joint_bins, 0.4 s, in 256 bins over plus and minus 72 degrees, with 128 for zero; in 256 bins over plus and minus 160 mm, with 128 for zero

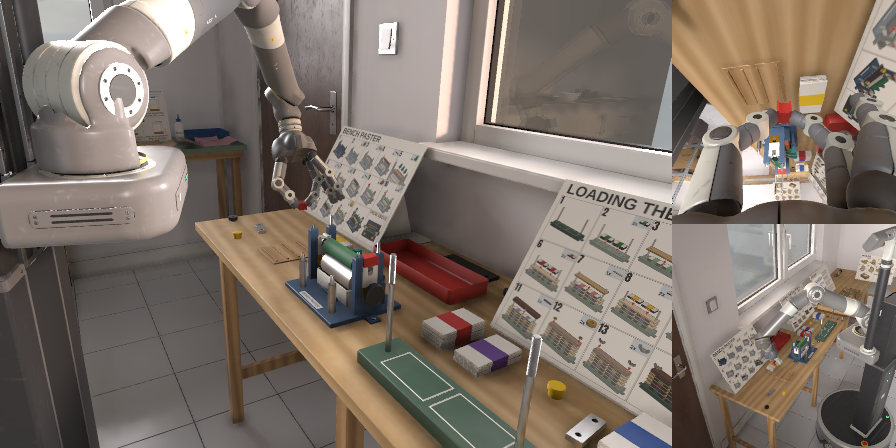R joints -52 56 13 77 -52 83 46, 415 458 124, 9 -40 -91, 99 13 4, 13, tips 0 -20 175, 30 94 176, 0 16 178, -30 94 176. Torso joints 756. Base. Camera 236 -723 463, 21 92 -32, 98 -22 2

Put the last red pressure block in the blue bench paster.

135 122 126 135 138 129 142 0 128 128 128 128 128 128 128 127 127 128 129 128 128 128 128 128
